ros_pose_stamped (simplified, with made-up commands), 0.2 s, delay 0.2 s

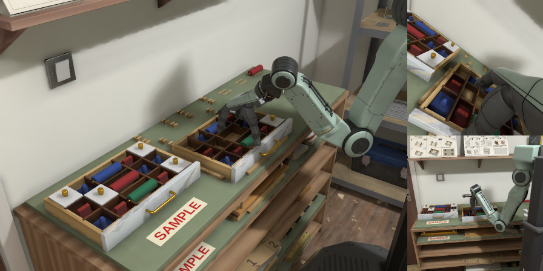R 540 118 121, 1 0 -100, 90 -44 1, 115, tips 20 -12 147, 31 126 149, 8 126 150, -13 48 79. Base. Camera 392 1222 777, 20 -84 -51, -97 -23 -1
pose: {position: {x: 0.5399, y: 0.1176, z: 0.1208}, orientation: {x: 0.850, y: 0.527, z: 0.004, w: 0.004}}
gripper: {position: 0.1152}
thumb: {thumb_x: 0.0196, thumb_y: -0.0125, thumb_z: 0.1474}
index: {index_x: 0.0312, index_y: 0.1256, index_z: 0.1491}
middle: {middle_x: 0.0082, middle_y: 0.1258, middle_z: 0.1498}
ring: {ring_x: -0.0133, ring_y: 0.0482, ring_z: 0.0793}
base: {forward: 0.0000, left: 0.0000, turn_left: 0.000}

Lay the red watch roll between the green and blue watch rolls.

pose: {position: {x: 0.5427, y: 0.0617, z: 0.1205}, orientation: {x: 0.850, y: 0.527, z: 0.005, w: 0.007}}
gripper: {position: 0.0941}
thumb: {thumb_x: 0.0198, thumb_y: 0.0030, thumb_z: 0.1486}
index: {index_x: 0.0311, index_y: 0.1121, index_z: 0.1498}
middle: {middle_x: 0.0082, middle_y: 0.1150, middle_z: 0.1497}
ring: {ring_x: -0.0133, ring_y: 0.0482, ring_z: 0.0792}
base: {forward: 0.0001, left: 0.0000, turn_left: 0.000}
